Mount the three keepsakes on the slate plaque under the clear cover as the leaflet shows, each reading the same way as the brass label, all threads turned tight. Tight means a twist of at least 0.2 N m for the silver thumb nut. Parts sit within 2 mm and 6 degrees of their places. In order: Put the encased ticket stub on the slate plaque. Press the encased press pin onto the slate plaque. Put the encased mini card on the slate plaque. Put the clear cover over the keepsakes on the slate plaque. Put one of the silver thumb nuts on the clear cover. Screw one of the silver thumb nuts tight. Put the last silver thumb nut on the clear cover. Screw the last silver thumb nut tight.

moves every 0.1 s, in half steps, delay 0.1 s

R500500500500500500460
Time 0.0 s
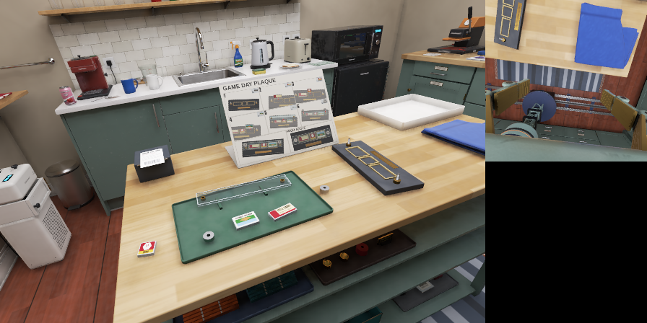C530 R694547394500600500594500534176e683375316

R490502500500500500460
R474504498500500500460
R448510495500504500500
R423516494500508500460
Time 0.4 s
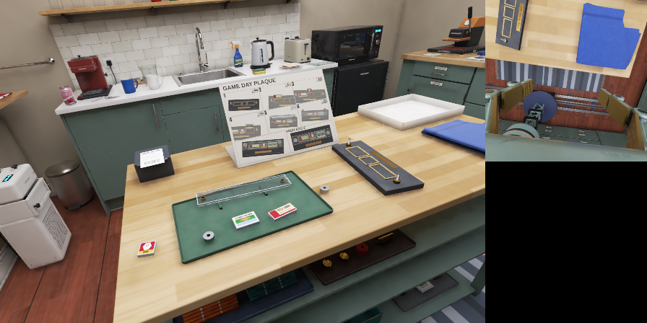C530 R688548394500600500594500533150e680375316

R401520490500516500460
R387522489500524500460
R380524487500528502460
R378526487499530504460
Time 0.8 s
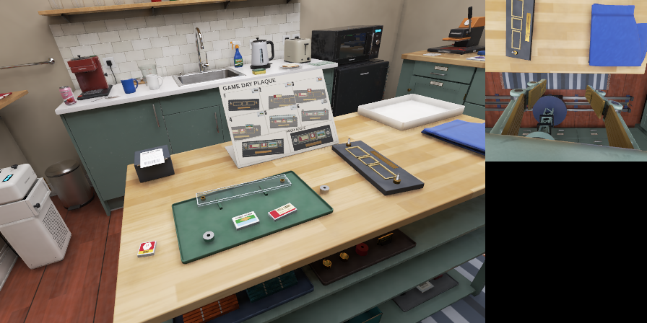C530 R664553391502600500599498517093e667376318

R380526487501530504460
R379526489501530504470
R379526489501530504500
R379526489501530504500
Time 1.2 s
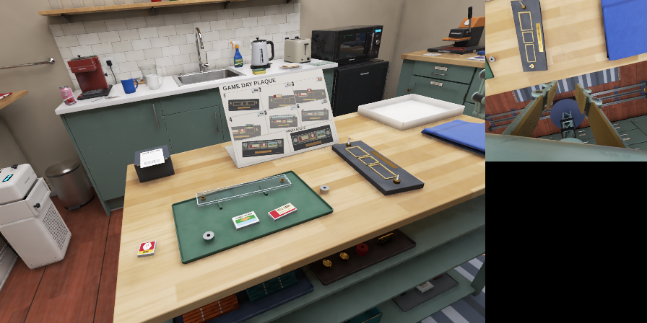C530 R637558389502600500600498493048e651379320

R378528487499528506500
R380528487499528506500
R379530489501530506500
R377528489501530504500
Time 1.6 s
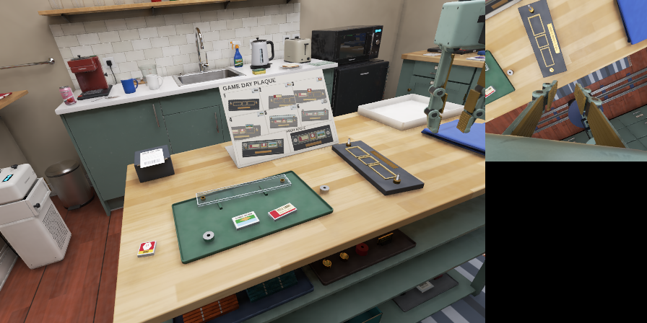C530 R611565386502600500596498471048e635384323

R379530489501530504500
R379532489501530506500
R382532488501528506500
R381532490501528506500
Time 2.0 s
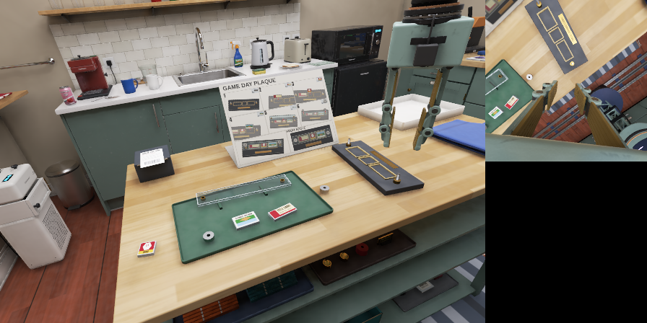C530 R584571383502600500586498450048e618391324

R379534489501530504500
R379534489501530504500
R381536490501530506500
R383538490501530506500
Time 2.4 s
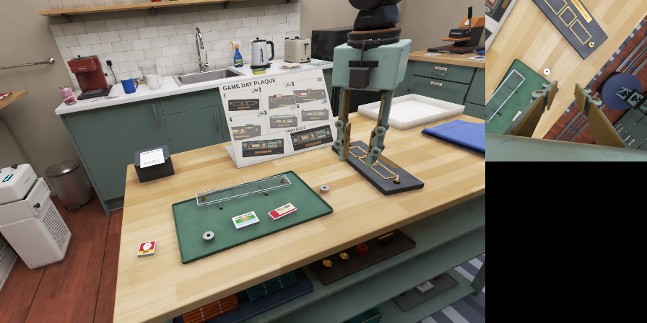C530 R558579380502600500572498431048e600401324

R383542490501530504500
R384546488501530504500
R387550489501528504500
R395554493502524507500
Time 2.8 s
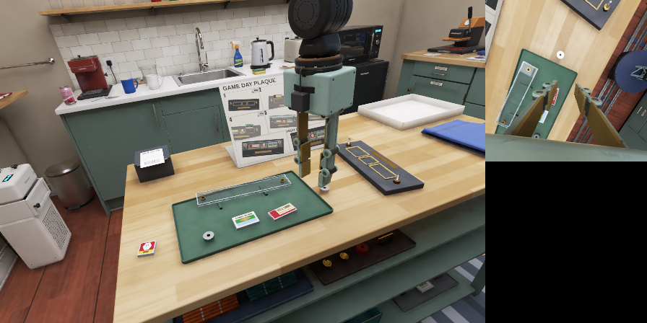C530 R533588378503600499555498416048e583414324

R415556494502518507500
R443554496501510504500
R469544499
R489532502
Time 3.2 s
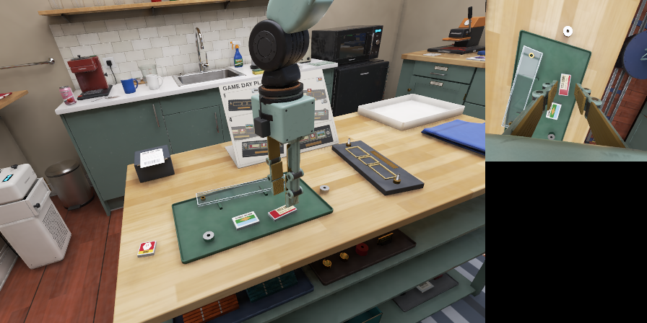C530 R519600376503600499547498412048e572425325

R500516500502500507500
hold
hold
hold
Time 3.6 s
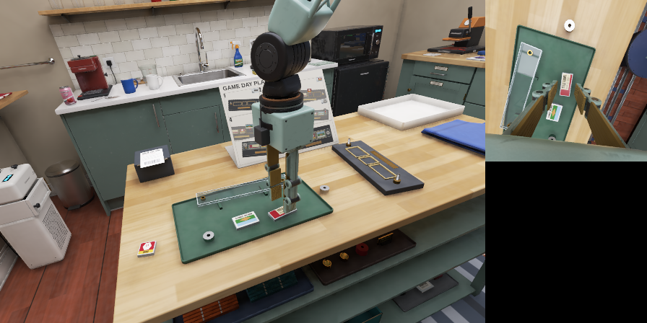C530 R519602376500600500547500412048e573425326

hold
hold
hold
R500516502
R500530502
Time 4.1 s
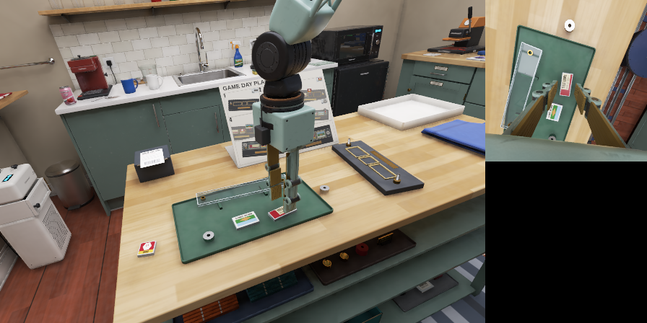C530 R519603377500600500547500412048e572426326

R500534500
R500524500500500500500
R500514500
hold
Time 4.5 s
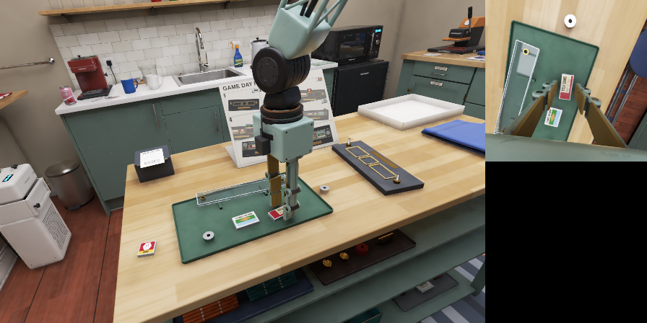C530 R519609377500600500547500412048e571430328

hold
hold
R500500500500500500473
hold
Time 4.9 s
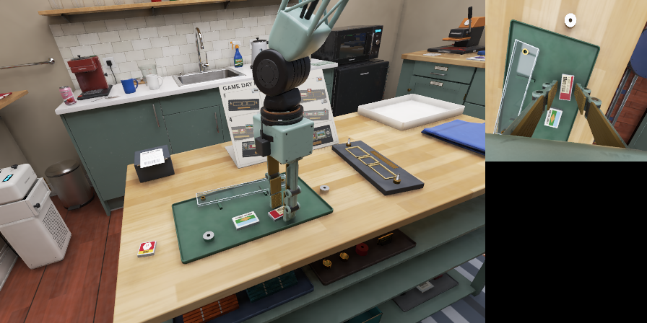C530 R519609377500600500547500412048e571430328

hold
hold
hold
hold
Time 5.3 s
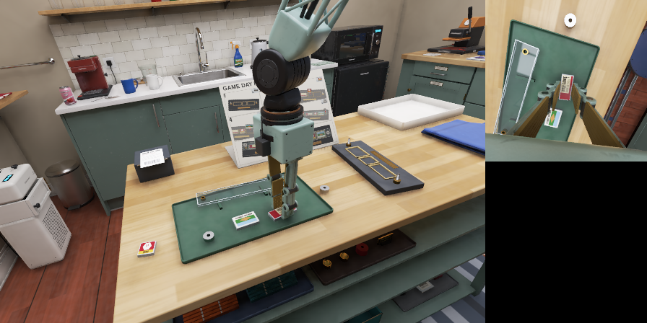C530 R519609377500600500547500412031e571430328

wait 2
R500486500
R504468501500498500500
R522448510500488500500
R545442519500476500500
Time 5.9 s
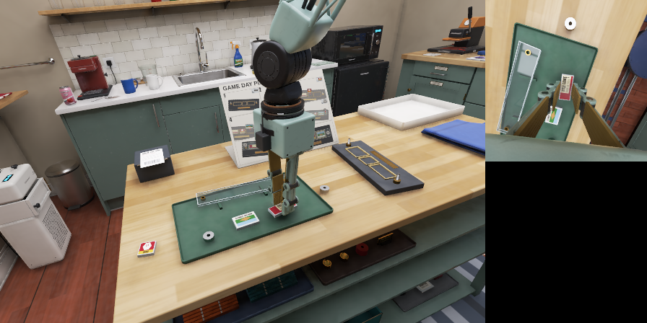C530 R521603377500600501550501414031e574425326

R575450531498464500500
R597466542499456498500
R606484546499452498500
R608494545499452498500
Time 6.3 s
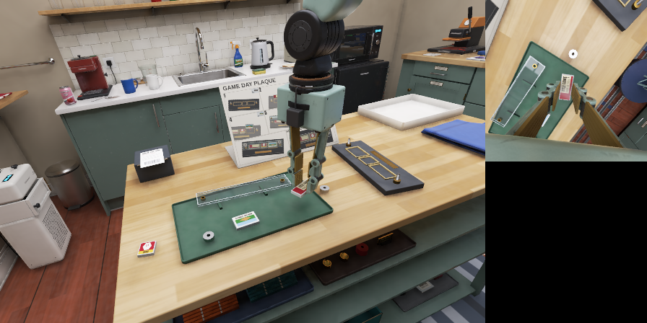C530 R540594386499600500575501434031e588416331

R610500547499452496500
R610500547501452496500
R608498545501452496500
R608500545501452496500
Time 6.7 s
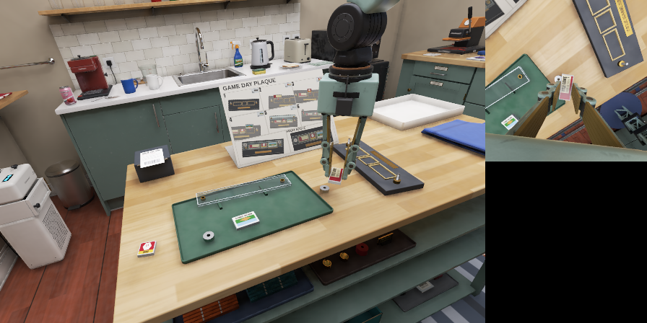C530 R564594396499600500594501467031e602413339

R610502547501452496500
R610504547501450496500
R605506544500452498500
R595512542500458498500
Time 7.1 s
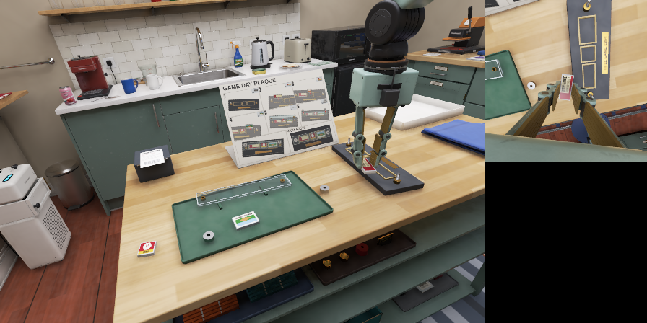C530 R588595406499600499600501504031e618413347

R574520533501472496500
R551526521503484497500
R524526510
R505520503
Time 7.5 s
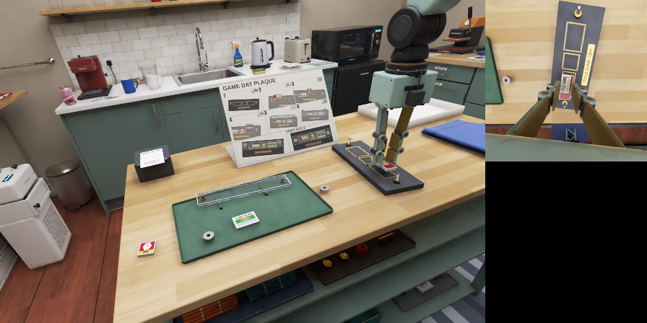C530 R600600411499600499598501519031e624416353

R496512499
R498504500500500498500
R500500500
hold
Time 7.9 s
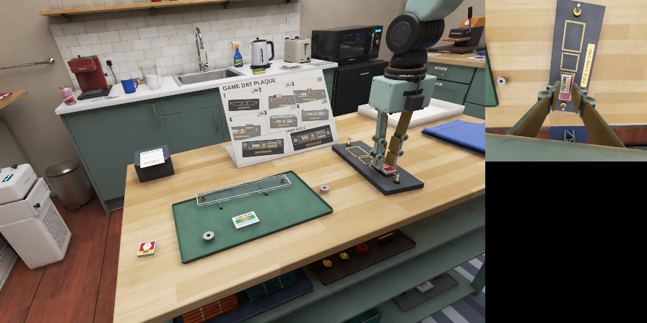C530 R600601411500600500598500519031e623417353

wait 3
R500506498
R500512498
R500514500
R500510500
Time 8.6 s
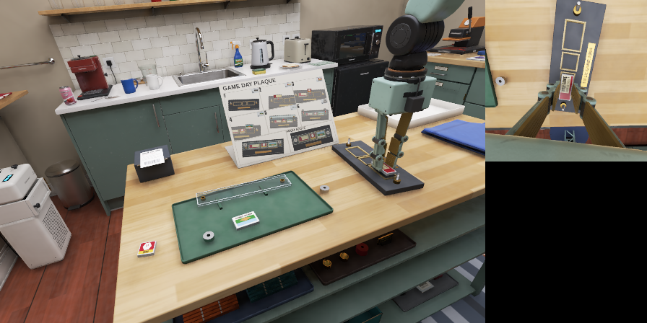C530 R600603411500600500598500519031e623418354

R500508500
R500508500
hold
hold
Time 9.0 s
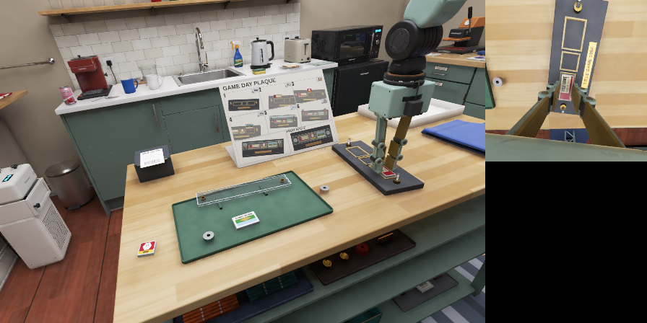C530 R600605411500600500598500519031e623419355

R500502500500500500512
hold
hold
hold
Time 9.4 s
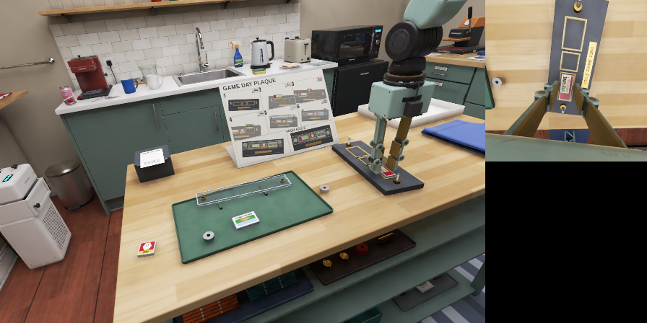C530 R600605411500600500598500519043e623419355

hold
hold
R498484500500500500511
R492468498
R466456488500506500500
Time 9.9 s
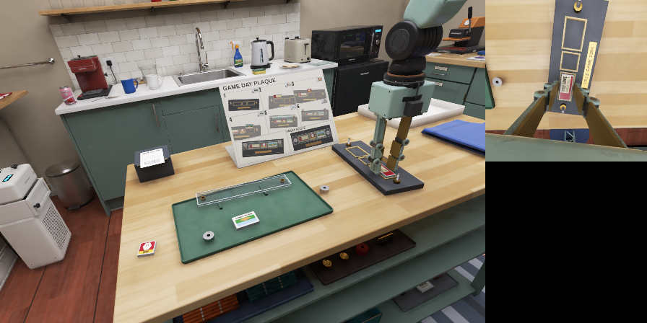C530 R600603411500600500598500519043e623417353

R437458479500512500500
R409468468500520500500
R392482463498530500500
R384496461498534500500
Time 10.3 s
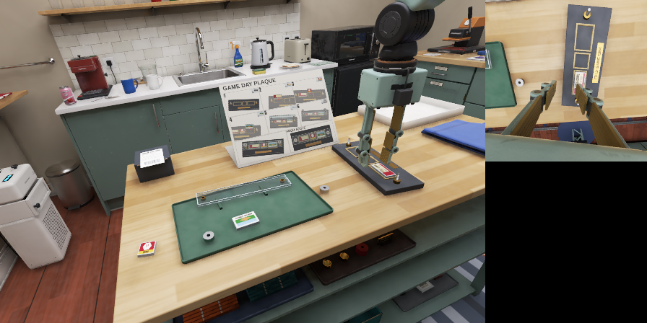C530 R584595405500600501600500507054e612413345

R384500459498534500500
R384500459500534502500
R384500461499534504500
R384500459499534504500
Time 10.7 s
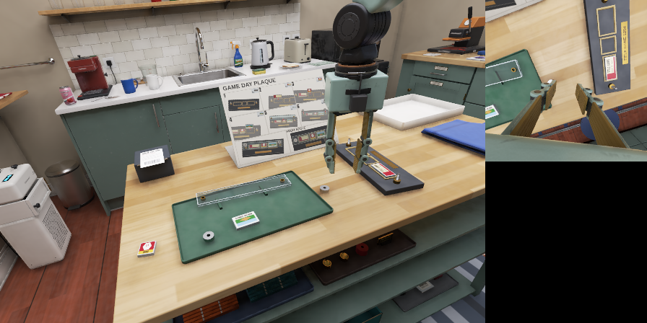C530 R558594397501600500598499480054e596416337

R386500460500534502500
R384502461501534502500
R384502459501534504500
R384500459499532504500
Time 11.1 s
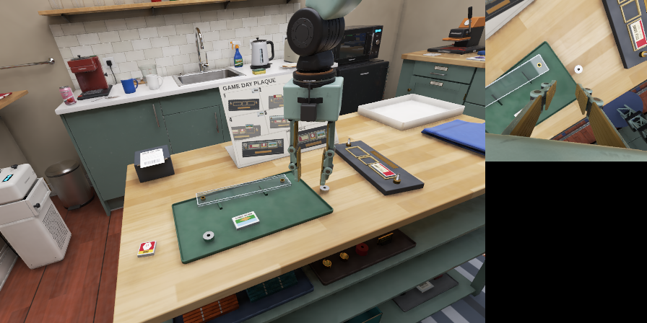C530 R533594388502600500589498454054e581421330

R386500460499532504500
R386502462499534504500
R384500461501534504500
R384502461501534504500
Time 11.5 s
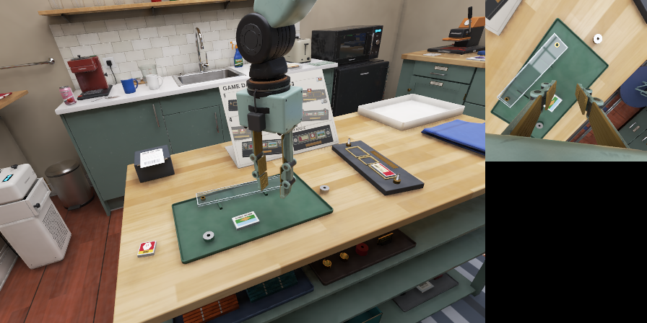C530 R507594379502600500574499433054e567428322

R384502459501534504500
R384500459501534504500
R384502461501534504500
R386502462501532504500
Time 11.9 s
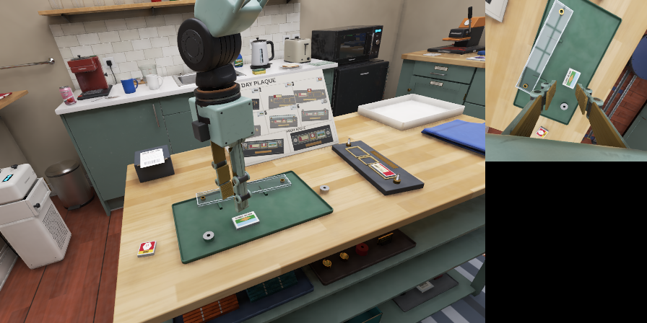C530 R482594369502600500553499415054e554438315

R384502461501532504500
R384502461501534504500
R386504462501534504500
R390510463501530504500
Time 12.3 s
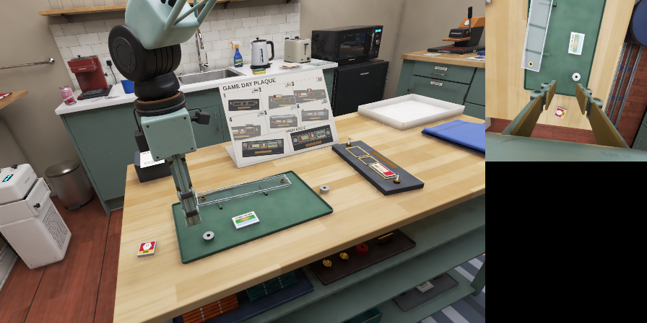C530 R456594360502600500529499404054e541453308

R395520466501526504500
R419532476501516504500
R448538485501508506500
R477532494
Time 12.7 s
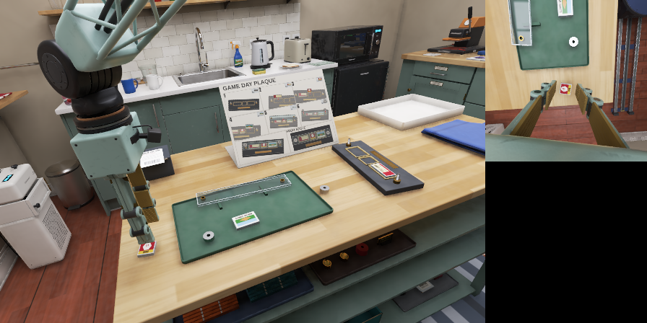C530 R437599353503600500513500401054e532472303

R492524500
hold
hold
hold
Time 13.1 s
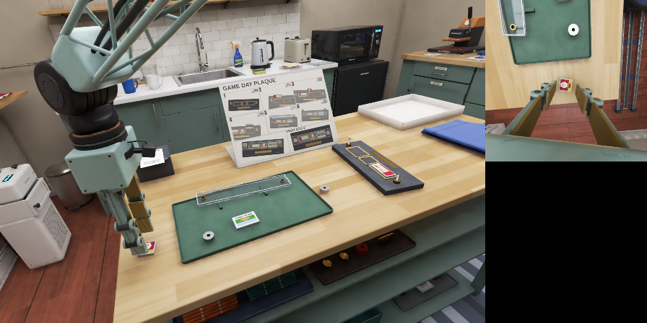C530 R435603353500600500512500401054e532473304

hold
hold
hold
R500516502
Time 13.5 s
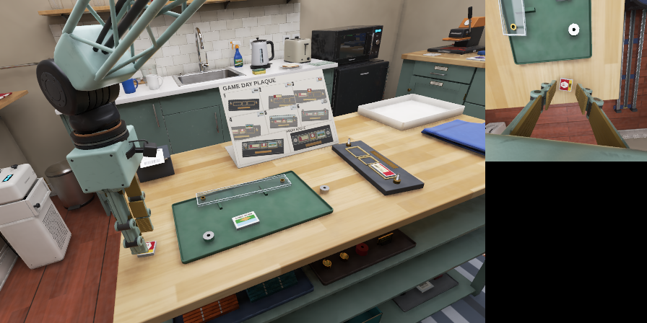C530 R435603353500600500512500401054e532473304

R500532502
R500538502
R500526500
R500514500
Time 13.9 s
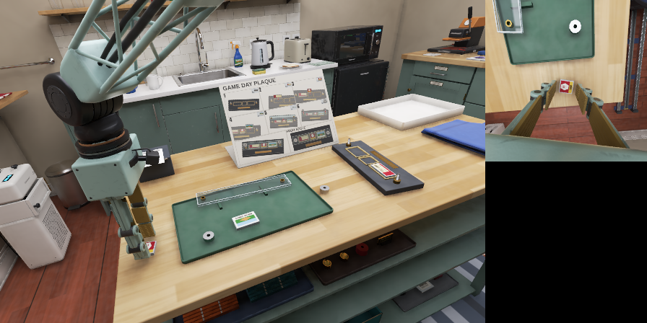C530 R435609353500600500512500401054e531477304

hold
hold
hold
R500500500500500500473
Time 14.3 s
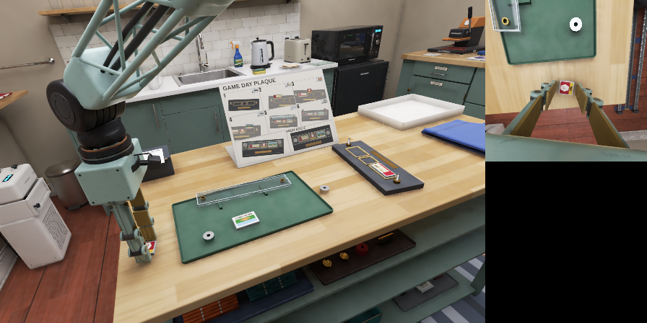C530 R435610353500600500512500401054e531478304

hold
hold
hold
hold
